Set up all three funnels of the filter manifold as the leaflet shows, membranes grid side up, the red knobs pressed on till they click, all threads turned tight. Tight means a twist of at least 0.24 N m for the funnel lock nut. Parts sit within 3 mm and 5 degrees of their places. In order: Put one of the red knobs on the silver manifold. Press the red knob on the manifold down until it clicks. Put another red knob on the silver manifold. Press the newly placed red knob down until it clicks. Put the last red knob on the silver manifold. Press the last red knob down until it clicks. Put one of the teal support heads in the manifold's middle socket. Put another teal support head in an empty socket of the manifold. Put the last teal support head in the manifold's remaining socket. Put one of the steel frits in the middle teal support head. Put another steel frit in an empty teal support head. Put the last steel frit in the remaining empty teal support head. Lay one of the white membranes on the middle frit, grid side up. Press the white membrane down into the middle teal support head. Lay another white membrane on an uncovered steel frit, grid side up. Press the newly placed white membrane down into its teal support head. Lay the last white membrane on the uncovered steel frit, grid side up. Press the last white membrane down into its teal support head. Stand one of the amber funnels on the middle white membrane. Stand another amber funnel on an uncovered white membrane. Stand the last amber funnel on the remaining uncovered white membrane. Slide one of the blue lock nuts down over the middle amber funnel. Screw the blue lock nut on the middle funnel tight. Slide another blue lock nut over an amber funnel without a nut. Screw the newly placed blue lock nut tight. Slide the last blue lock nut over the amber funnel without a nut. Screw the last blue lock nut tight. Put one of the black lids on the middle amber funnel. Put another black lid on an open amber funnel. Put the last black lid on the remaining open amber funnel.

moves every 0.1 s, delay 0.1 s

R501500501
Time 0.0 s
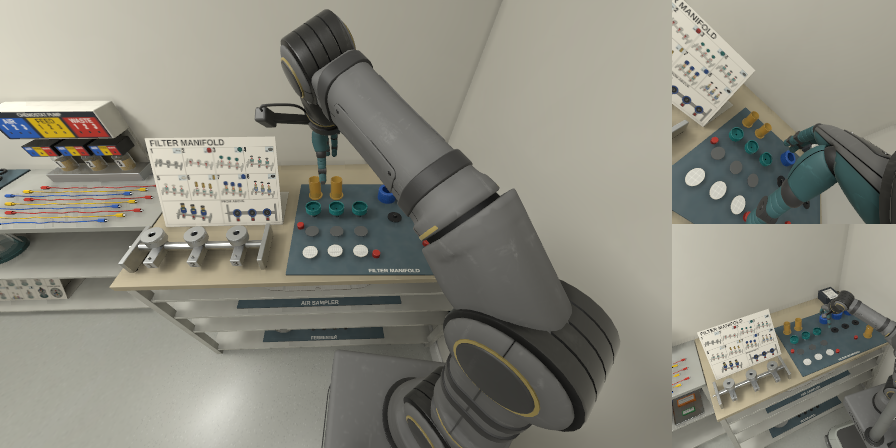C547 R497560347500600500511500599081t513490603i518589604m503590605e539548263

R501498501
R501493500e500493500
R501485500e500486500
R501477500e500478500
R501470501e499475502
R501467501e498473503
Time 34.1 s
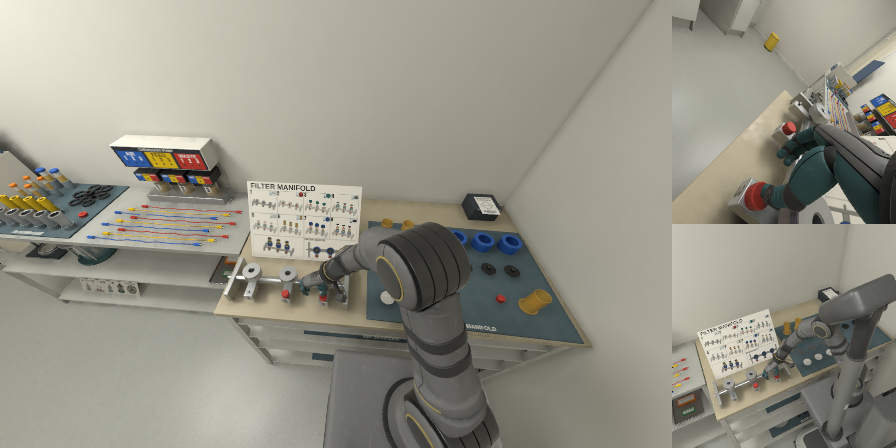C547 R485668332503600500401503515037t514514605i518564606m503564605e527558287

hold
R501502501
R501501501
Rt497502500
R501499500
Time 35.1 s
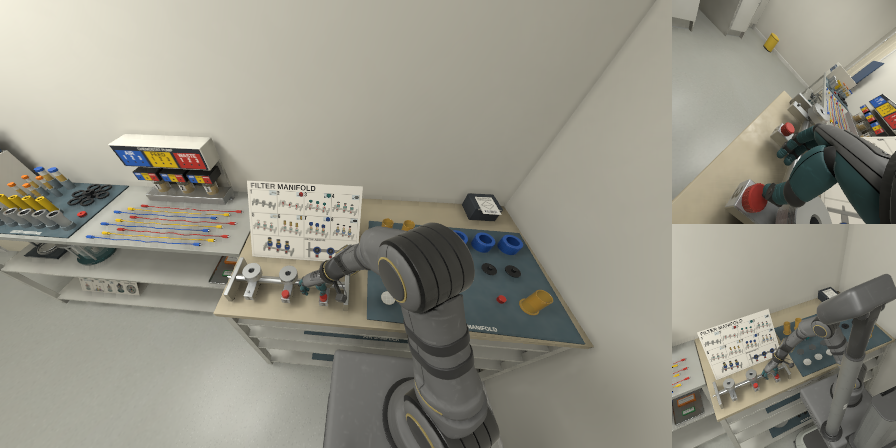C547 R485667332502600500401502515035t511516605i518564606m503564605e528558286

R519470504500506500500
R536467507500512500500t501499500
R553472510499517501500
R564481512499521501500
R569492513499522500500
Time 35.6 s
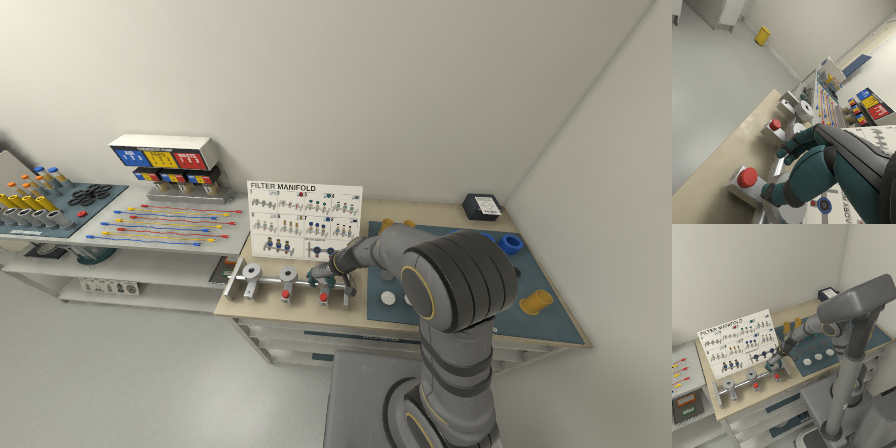C547 R496656334501600500404501528036t513515605i518563606m503564605e536552277

R571498513500523500500
R571502513500523500500
R572503512500523500500
R572504512500523500500
R572504510500524500500
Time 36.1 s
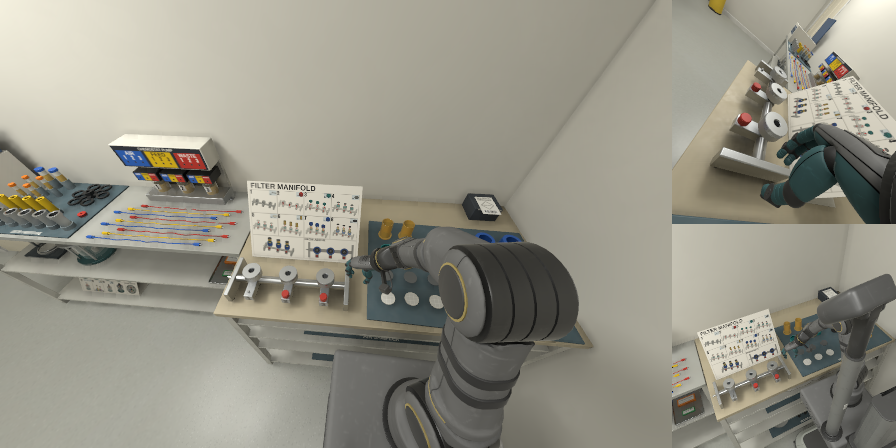C547 R528656340500600499420500560036t513515605i518563606m503564605e543551275

R572504509499524500500
R572503508499524500500
R572503507500524499500e509504512
R572503506500524499500
R572504504500525499500
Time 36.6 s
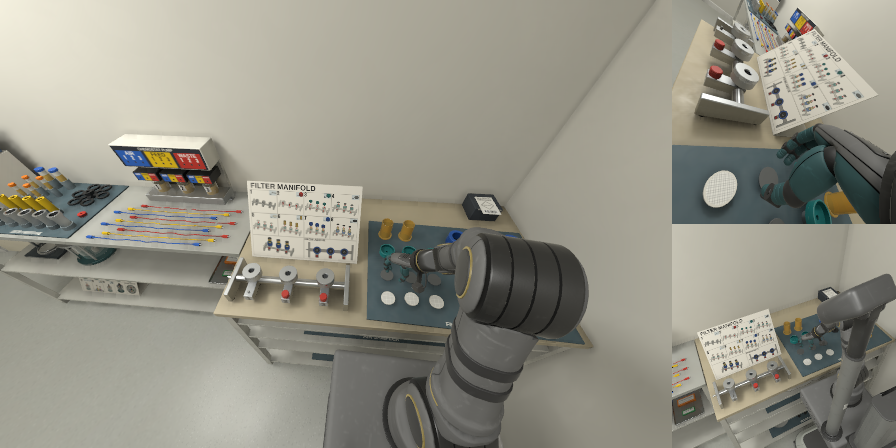C547 R557657343499600499445501583036t513515605i518563606m503564605e547552279

R572504502500525500500
R572504500500525500500
R571503498500524500500
R571503496500525499500
R571503495500525499500
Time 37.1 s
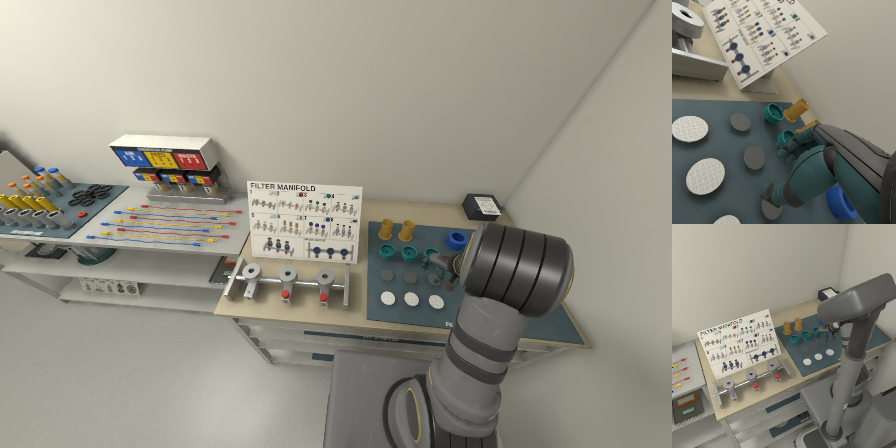C547 R583659343499600499473501596036t513515605i518563606m503564605e553556286

R570504492500525499500e516513517
R570504491500525500500
R569504489500524500500
R569504488500525499500
R569506488500525499500
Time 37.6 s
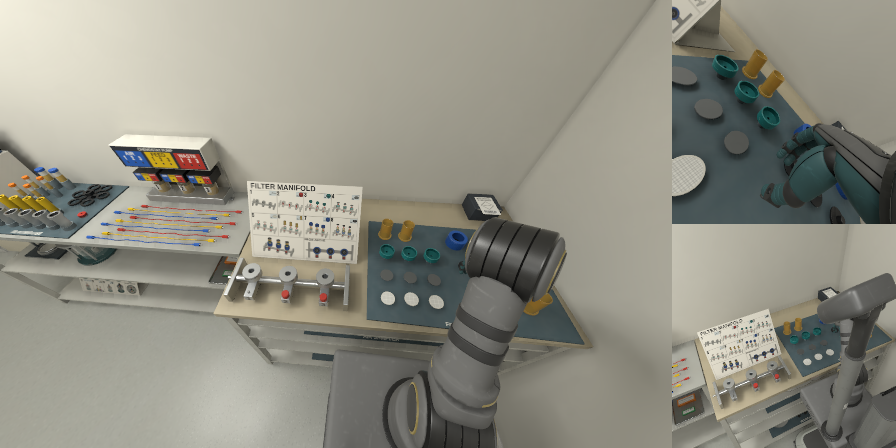C547 R615661340498600499512501599036t513515605i518563606m503564605e561562293

R569509488500525499500
R565517488500523499500
R559526489500521499500
R543532492500516499500e525531515
R526533495500510500500e519527512
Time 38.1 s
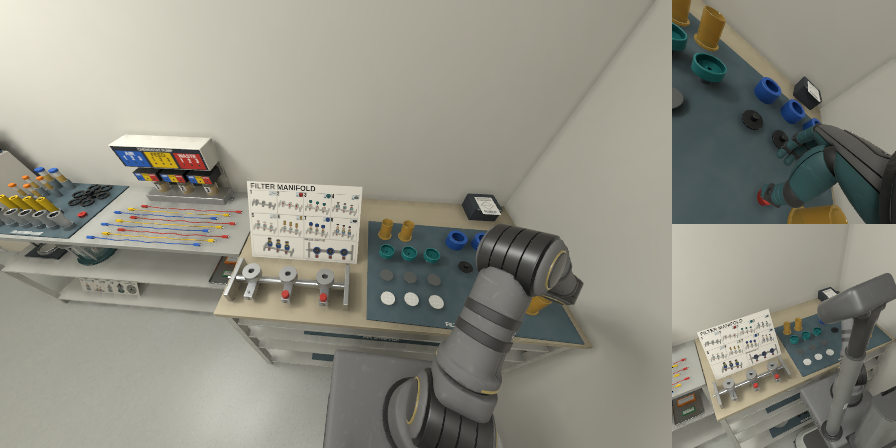C547 R640668335498600499542501591036t513515605i518563606m503564605e572573299

R511525498e511518508
hold
R501505500
hold
hold
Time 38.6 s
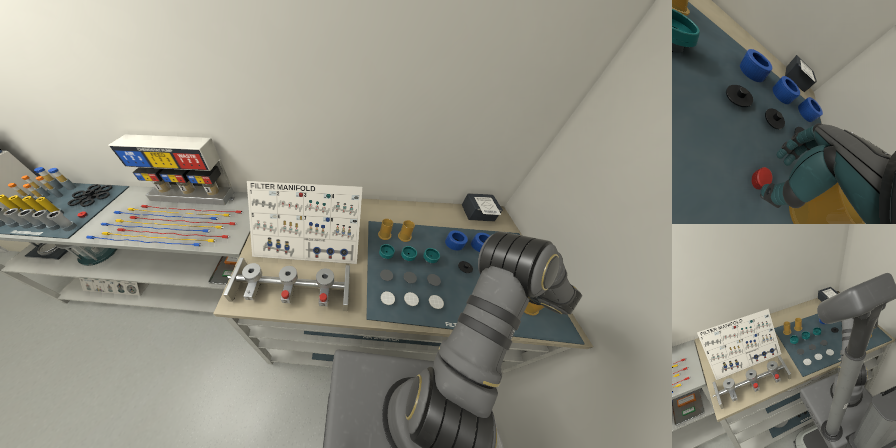C547 R643674334498600499546501589036t513515605i518563606m503564605e575577301

hold
hold
hold
hold
R499500500
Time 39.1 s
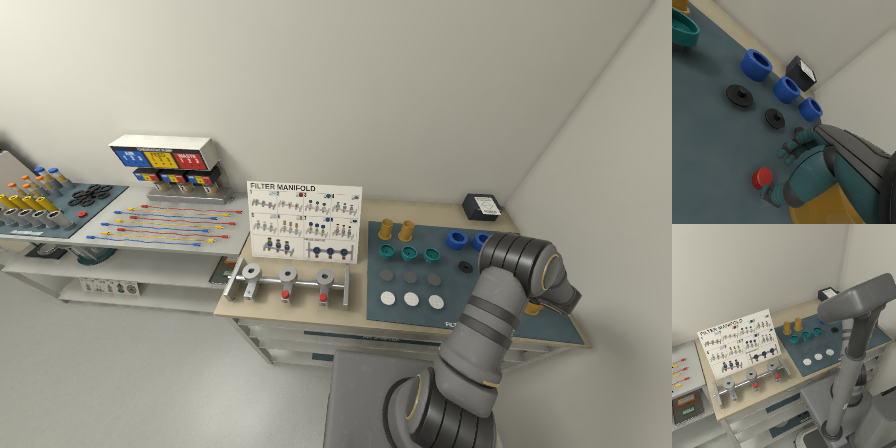C547 R643675335498600499546501589036t513515605i518563606m503564605e575577301

hold
hold
hold
R499507500501500499500
R499514500
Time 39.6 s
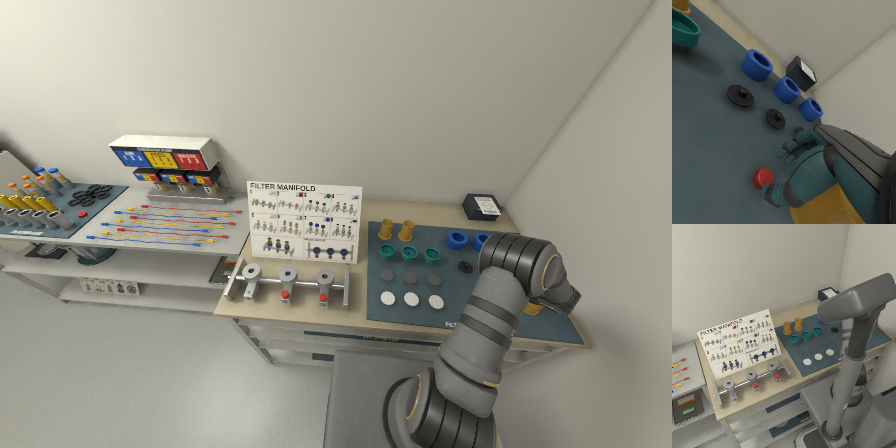C547 R643675335498600499546501589036t513515605i518563606m503564605e575577301

R499520499
R500520500
R501514500500501499500
hold
hold
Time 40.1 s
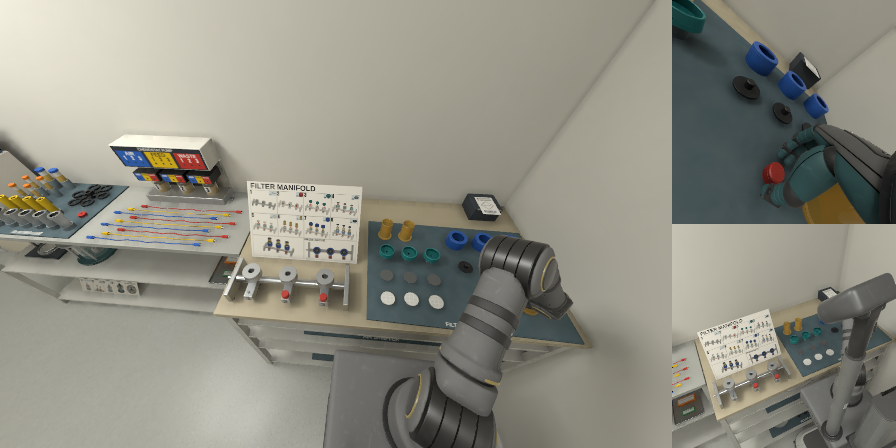C547 R643681334500600500546500589036t513515605i518563606m503564605e577581302

hold
hold
Rt500506500i500494500m500495500
Rt500511500m500489500
Rt500508500i500494500
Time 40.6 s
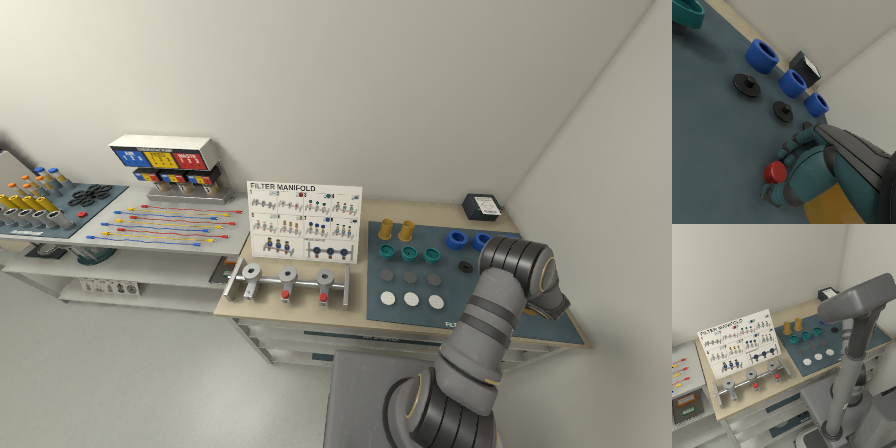C547 R643682334500600500546500589027t513520605i518559606m503559605e577581302

Rt500505500i500494500m500495500
Rt500501500i500498500m500500499
Rt500504499i499497499
R499494500i499499499
R499483500500499500500t500505499i500497499m500497500
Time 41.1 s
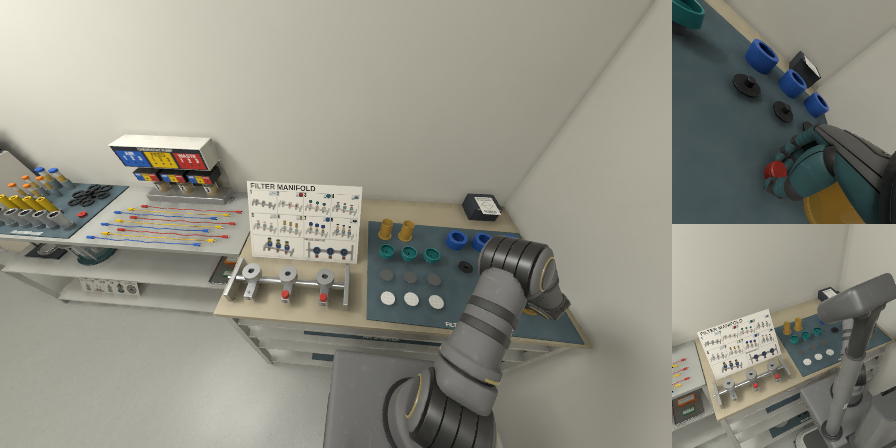C547 R643681334500600500546500589020t513524605i518556605m503556605e577581302

R493468501500498500500i500496499
R484454502500495500500
R471448504500492500500
R458451506500488500500t500506498
R447459508500484501500i500496499
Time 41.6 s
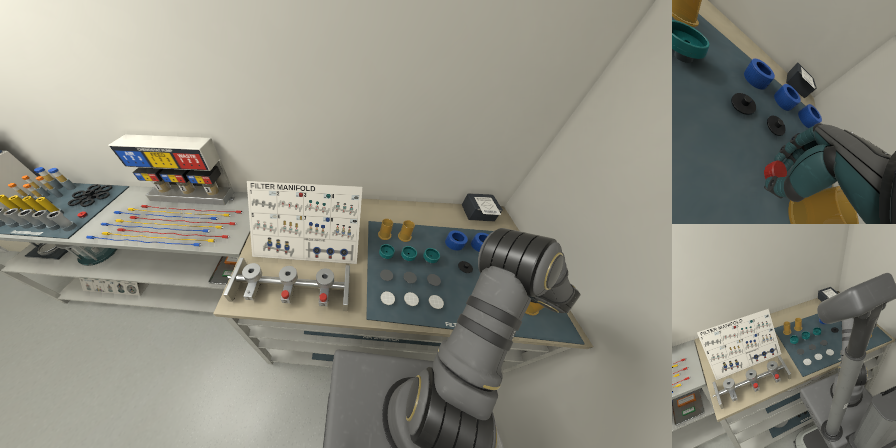C547 R637667335500600501541499591019t513524605i518555605m503555605e568568296

R438469509499482501500t500507498e465468477
R434478510499480501500i500495499m500497499e467472477
R430485510499480500500e470476476
R430490510500479500500
R429494510500479501500
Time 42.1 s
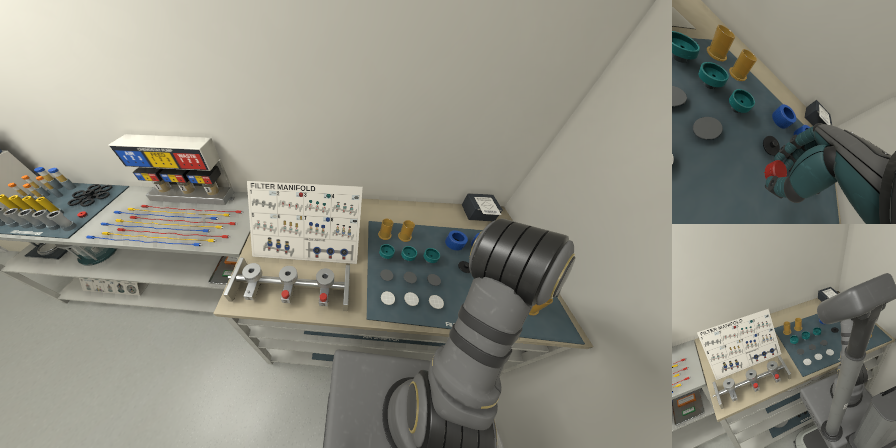C547 R611656339501600500516500599018t513524604i518555605m503554605e556557286

R429496510500479501500
R429498511500479501500
R429499510500479500500
R429499509500479500500
R429499508500479500500
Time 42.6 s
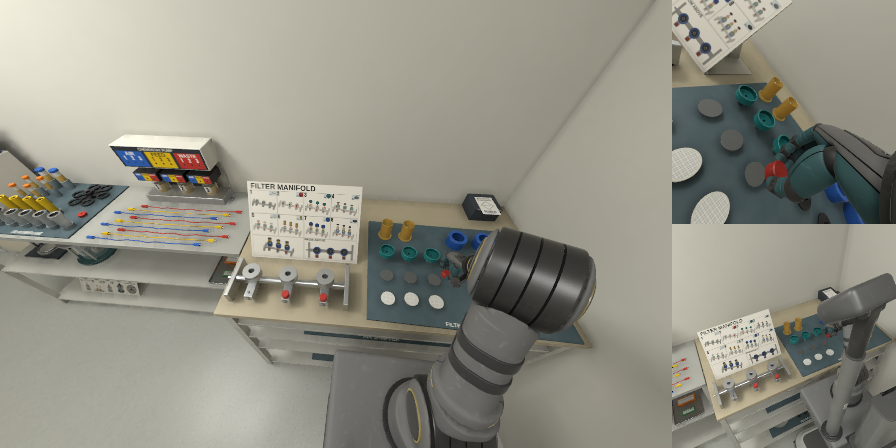C547 R582654343500600500487500599018t513524604i518555605m503554605e550552277

R429499507500479501500
R430499506500479501500
R429499505500479501500
R429499504500479500500
R429499503500479500500t500506499i499497499
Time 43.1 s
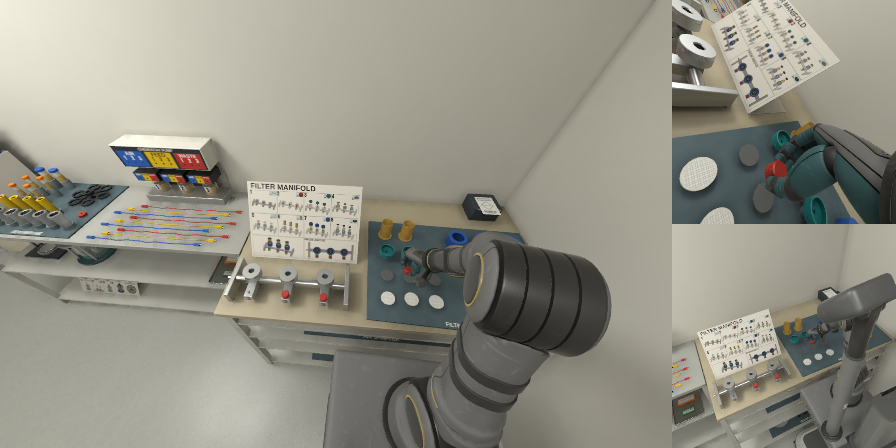C547 R550654346500600500456500590018t513524604i518555605m503554605e545550273

R429499502500479501500t500504499
R430498502500479501500t500505499
R442499501500482501500m501498499
R463499500
hold
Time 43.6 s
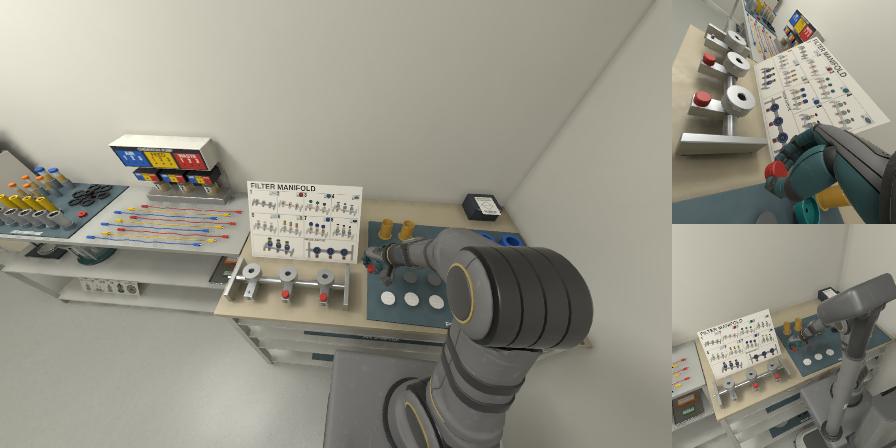C547 R525654346500600500434500575018t512524604i518555605m503554605e542550274

hold
hold
hold
hold
hold
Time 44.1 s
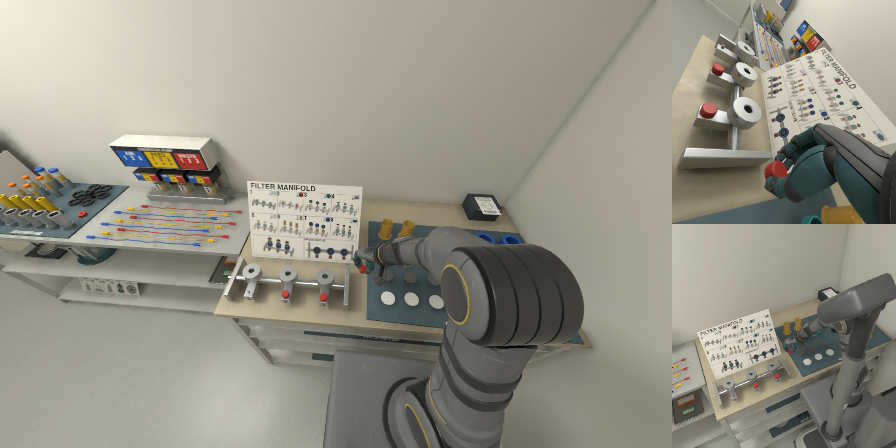C547 R523654346500600500433499574018t512524604i518555605m504555605e541550274

hold
R502500501
hold
hold
hold
